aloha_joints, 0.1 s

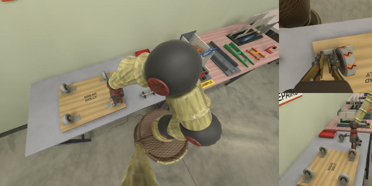R joints -36 -9 42 112 7 32 -150, 348 258 50, 0 8 -100, 0 100 8, 12. Torso joints 239. Camera 33 177 800, 41 -13 -91, -29 -96 0
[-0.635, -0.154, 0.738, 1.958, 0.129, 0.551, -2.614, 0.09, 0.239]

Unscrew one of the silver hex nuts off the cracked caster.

[-0.634, -0.157, 0.740, 1.962, 0.130, 0.546, -2.611, 0.21, 0.239]
